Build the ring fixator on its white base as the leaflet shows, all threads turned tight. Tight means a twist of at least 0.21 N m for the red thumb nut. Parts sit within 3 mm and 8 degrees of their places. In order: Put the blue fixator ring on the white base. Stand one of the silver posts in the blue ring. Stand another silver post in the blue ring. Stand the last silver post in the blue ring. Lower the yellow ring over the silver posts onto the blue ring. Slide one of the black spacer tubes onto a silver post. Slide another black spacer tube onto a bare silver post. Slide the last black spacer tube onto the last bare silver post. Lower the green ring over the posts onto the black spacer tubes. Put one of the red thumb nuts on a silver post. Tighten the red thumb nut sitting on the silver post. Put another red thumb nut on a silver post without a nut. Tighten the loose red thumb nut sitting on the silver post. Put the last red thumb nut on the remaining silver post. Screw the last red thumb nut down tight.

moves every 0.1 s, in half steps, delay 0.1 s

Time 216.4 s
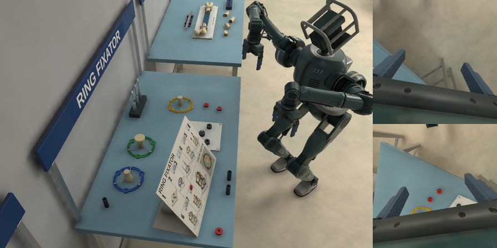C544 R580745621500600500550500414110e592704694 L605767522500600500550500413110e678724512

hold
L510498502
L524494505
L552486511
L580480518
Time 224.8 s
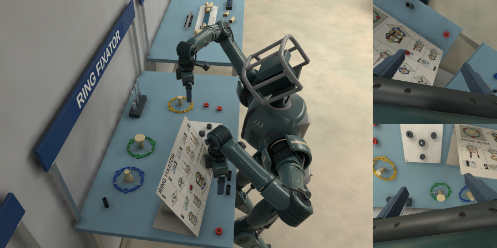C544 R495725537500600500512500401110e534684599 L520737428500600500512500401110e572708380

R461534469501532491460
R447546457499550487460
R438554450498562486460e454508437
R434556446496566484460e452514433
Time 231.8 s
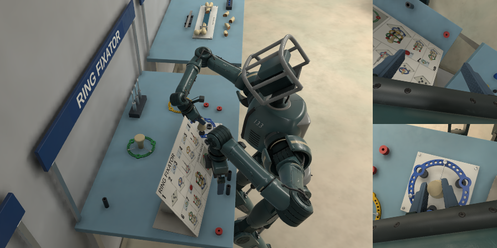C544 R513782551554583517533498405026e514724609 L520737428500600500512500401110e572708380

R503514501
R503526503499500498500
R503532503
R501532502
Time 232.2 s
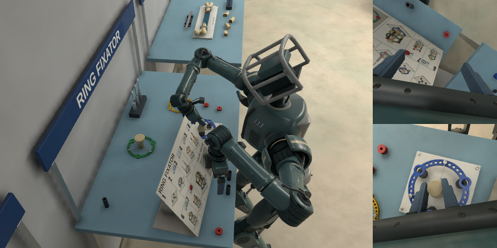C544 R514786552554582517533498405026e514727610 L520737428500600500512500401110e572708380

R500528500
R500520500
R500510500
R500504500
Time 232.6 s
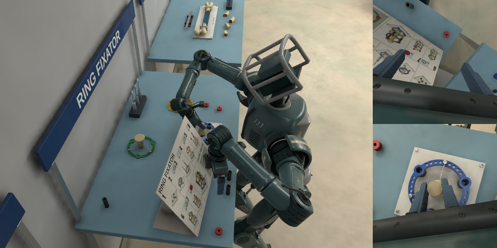C544 R514791552554582517532498405026e514729609 L520737428500600500512500401110e572708380

hold
hold
R500504500500500500516
hold
hold
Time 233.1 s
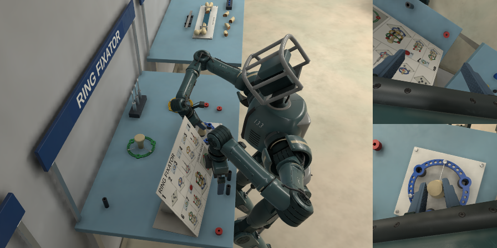C544 R514792552555582517532498405038e514729609 L520737428500600500512500401110e572708380

R500500500
R500492500
R500478500
R497456503500506500500e509478505
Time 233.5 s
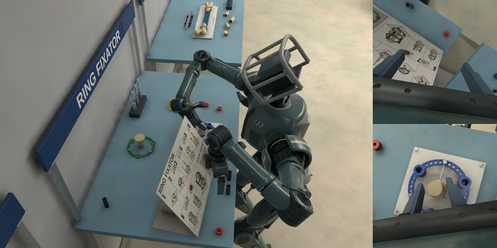C544 R514790552555582517533498405042e514728610 L520737428500600500512500401110e572708380

R490434507500516500500e520466516
R479422513500534500490
R466424523500552500500
R451436534500568500500
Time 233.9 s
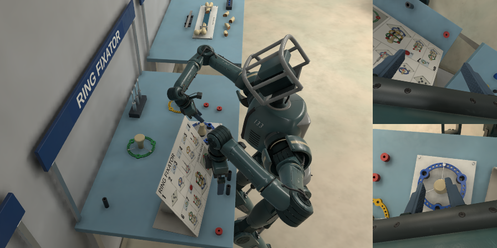C544 R510775554557582504510498400032e520723615 L521737428500600500512500401110e572708380

R436450544500576500500
R426466551500578500500
R419478556500580500500e537506532
R416486557500580500500e530504524
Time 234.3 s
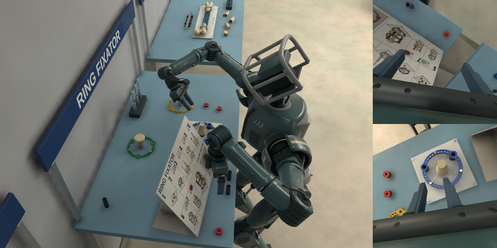C544 R494766565550582472454498411032e529724623 L520737428500600500512500401110e572708380

R415490560502580499500e526504520
R411492561502580499500e519504514
R409492562500580500500e515502511
R410492564500580500500
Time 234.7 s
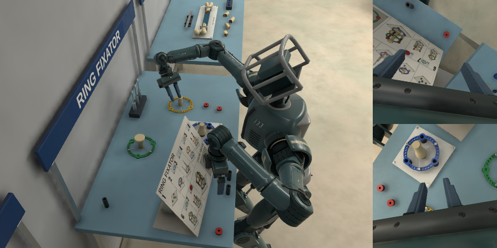C544 R475764578527582449412499453032e533725627 L520737428500600500512500401110e572708380

R410492564501580502500
R408492565501580502500
R407492568500580500500
R408492569502580499500
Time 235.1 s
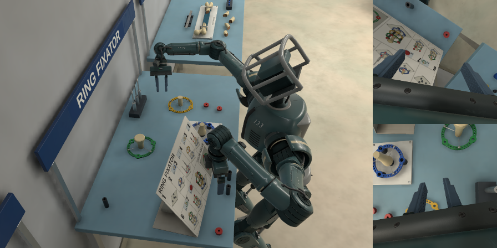C544 R456762592494581442401500510032e534725627 L521737428500600500512500401110e572708380

R408492571503582501500
R408492571503582501500e487488490
R407492574501580502500e480482483
R409490573501578502500
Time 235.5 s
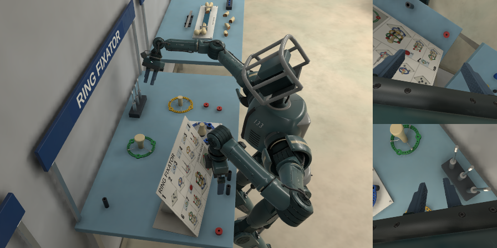C544 R434760610460582458428500570032e531723625 L520737428500600500512500401110e572708380

R416490573503576501500
R432492559503564501500
R452496540503544501500
R472498521501524502500
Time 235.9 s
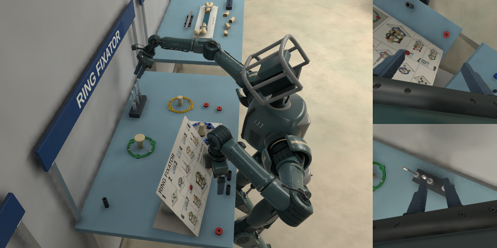C544 R422758621448582477460500592032e525721619 L520737428500600500512500401110e572708380

R488500507501510502500
hold
R499500498
hold
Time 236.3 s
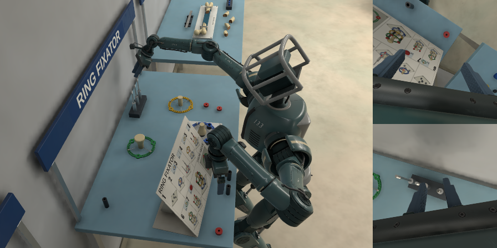C544 R421758622446582480464500593032e524721619 L520737428500600500512500401110e572708380

hold
R497512499501500497500
R496528500
R496550500
R496566502
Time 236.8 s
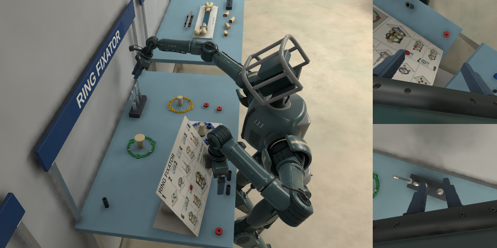C544 R420766622447582480464500593032e523723618 L520737428500600500512500401110e572708380

R498574501
R499568498500500500486
R502550499
R502532499
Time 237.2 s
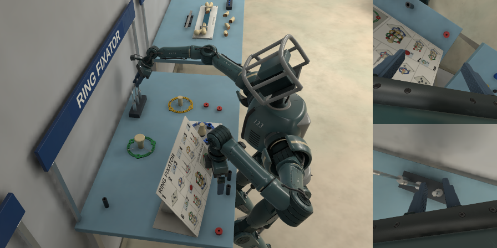C544 R420778621447582480464500593021e523728620 L520737428500600500512500401110e572708380

R500514500
hold
hold
R500498500500500500482
hold
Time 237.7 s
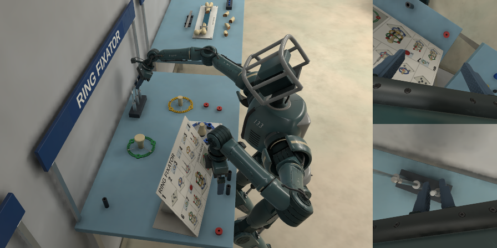C544 R420780621447582480464500593017e523729620 L520737428500600500512500401110e572708380

hold
hold
hold
hold
R500484500
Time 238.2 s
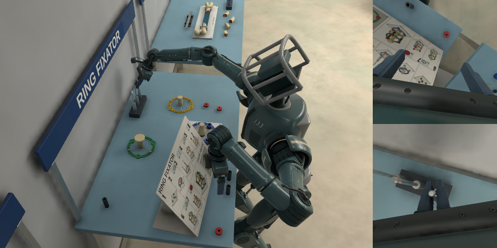C544 R420780622447582480464500593007e523729620 L520737428500600500512500401110e572708380

R500466500
R503442497
R511428491500498500500e507464501
R528426475503488497500
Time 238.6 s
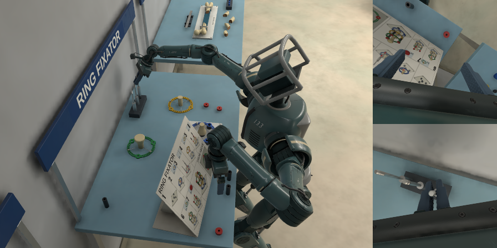C544 R421769621447582480464500593007e524724620 L520737428501600500512500401110e572708380

R545436457506476493500
R563454443508470492500
R575466431508466492500
R583478424506464493500
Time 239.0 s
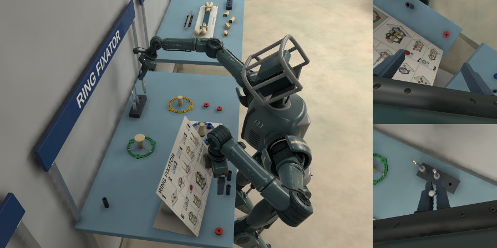C544 R433758609456586474446497584007e533719625 L520737428501600500512500401110e572708380

R586486420505464491500
R586490420505464491500
R586490420503462492500
R586492420502462495500e529502516
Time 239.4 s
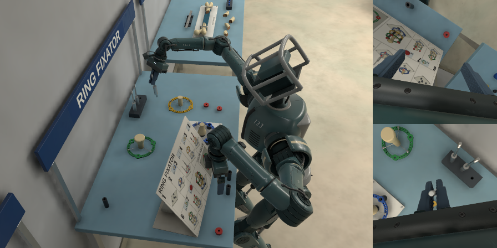C544 R451755593468589468426497567007e541720630 L520737428501600500512500401110e572708380

R586492420502462495500
R588492420500462494500
R588492420500462494500
R586490420498462496500
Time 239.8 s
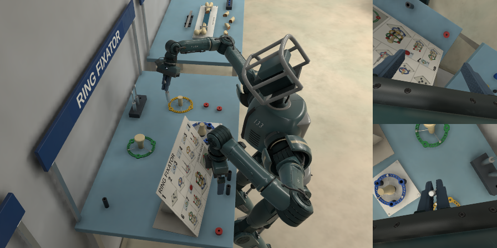C544 R470753576480590462410499544007e545721632 L520737428501600500512500401110e572708380

R586490420497462497500
R586490420496464495500
R586490420496464495500e501488497
R586490420495462498500e498484494
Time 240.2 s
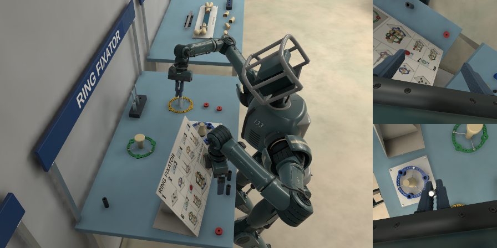C544 R488751560493590457402501519007e546720633 L520737428501600500512500401110e572708380

R586490420493462499500e495486493
R586494420490464498500e490486491
R584504421490464498500
R578520428491466499500
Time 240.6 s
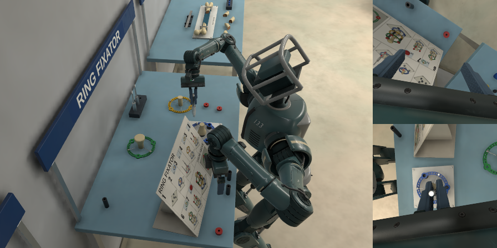C544 R506750543506588452400502492007e544717631 L520737428500600500512500401110e572708380

R569536436491468499500
R551554452488470498500
R535568466488472498500
R520562481491478499500
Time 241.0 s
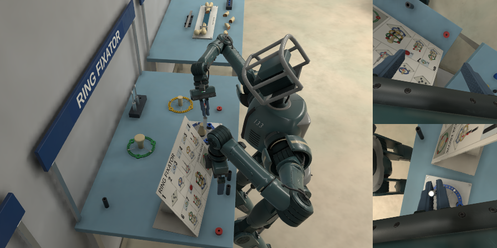C544 R518761533517584449405501470007e540719629 L520737428500600500512500401110e572708380

R510544492496486500500e493506499
R504522498498492501500e497502499
hold
R500500500500500500500
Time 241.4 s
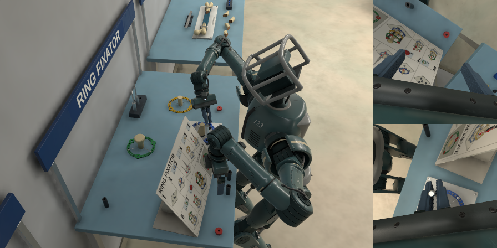C544 R519767532520583448407500463007e539720629 L520737428500600500512500401110e572708380

hold
R500502500
R501512502
R503524501499502498500
R503532501
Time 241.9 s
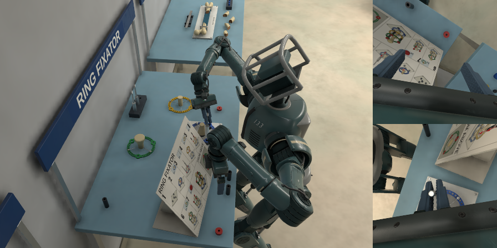C544 R520769532520583448407500463007e539721629 L520737428500600500512500401110e572708380

R501534502
R500534500
R500536500
R500530500
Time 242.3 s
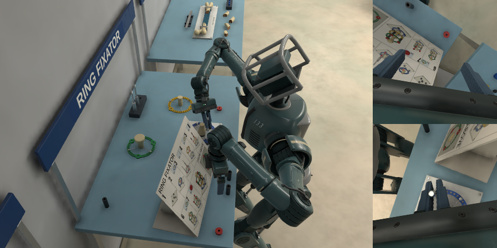C544 R520776532521583447407501464007e538724630 L520737428500600500512500401110e572708380

R500520500
R500510500
hold
hold
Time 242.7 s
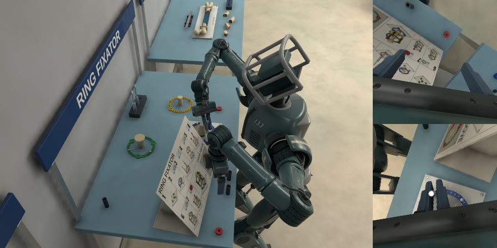C544 R520779532520582447407500464007e538725630 L521737428500600500512500401110e572708380

R500510500500500500519
hold
hold
hold
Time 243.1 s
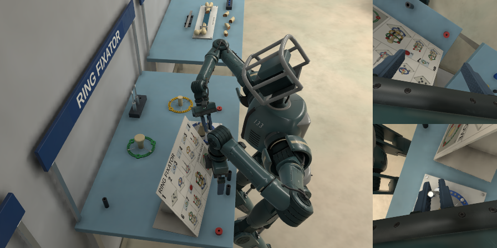C544 R520780532521582447407500464025e538725630 L520737428501600500512500401110e572708380

R500496500
R500484500
R500466500e506484500
R500436500
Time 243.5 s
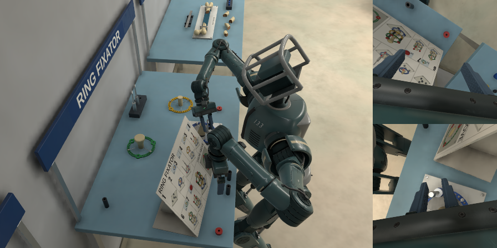C544 R520777532520582447407500464026e539724630 L520737428500600500512500401110e572708380

R500412500500504500500
R494402502500516500500
R485402506500530500500
R476410515500536500500e526480506
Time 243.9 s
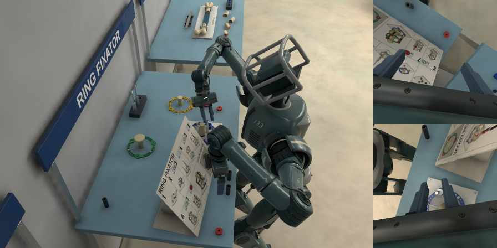C544 R519760532516583446404500472026e542719631 L520737428500600500512500401110e572708380

R464420524499536498506e525484507
R449438534499534498500
R436456544500534500500
R427478553500534500500
